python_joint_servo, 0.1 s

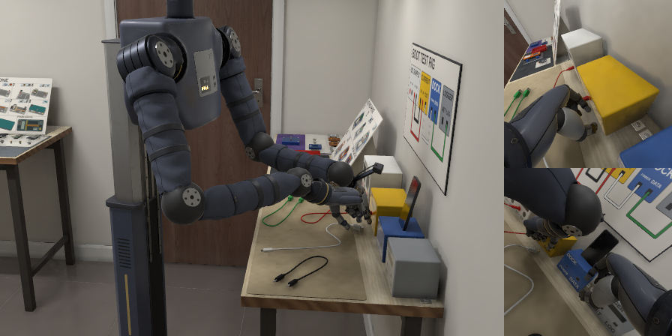R joints 25 24 -57 97 10 -33 27, 525 23 113, 31 26 -91, 70 59 40, 10, tips 15 29 124, 15 65 126, 6 43 74, -10 40 66, -21 39 59. L joints 19 5 -29 76 -32 -97 132, 546 232 46, 40 11 -91, 17 -98 -4, 12, tips 15 -28 124, 15 -66 126, 7 -43 73, -10 -40 66, -21 -40 59. Torso joints 837. Base. Camera 686 -1323 685, -30 90 -30, 95 32 1
right.servo_j([0.439, 0.425, -1.003, 1.694, 0.181, -0.578, 0.476])
right.gripper.move(0.010)
right.move_thumb(0.015, 0.029, 0.124)
right.move_index(0.015, 0.065, 0.126)
right.move_middle(0.006, 0.043, 0.074)
right.move_ring(-0.010, 0.040, 0.066)
right.move_little(-0.021, 0.039, 0.059)
left.servo_j([0.332, 0.083, -0.514, 1.328, -0.559, -1.697, 2.296])
left.gripper.move(0.012)
left.move_thumb(0.015, -0.028, 0.124)
left.move_index(0.015, -0.066, 0.126)
left.move_middle(0.007, -0.043, 0.073)
left.move_ring(-0.010, -0.040, 0.066)
left.move_little(-0.021, -0.040, 0.059)
torso.move(0.837)
base.move(0.000, 0.000, 0.000)

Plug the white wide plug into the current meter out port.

right.move_thumb(0.015, 0.028, 0.124)
right.move_middle(0.006, 0.044, 0.074)
right.move_ring(-0.010, 0.041, 0.066)
left.servo_j([0.329, 0.084, -0.515, 1.337, -0.559, -1.702, 2.294])
left.move_index(0.015, -0.066, 0.125)
left.move_middle(0.006, -0.043, 0.074)
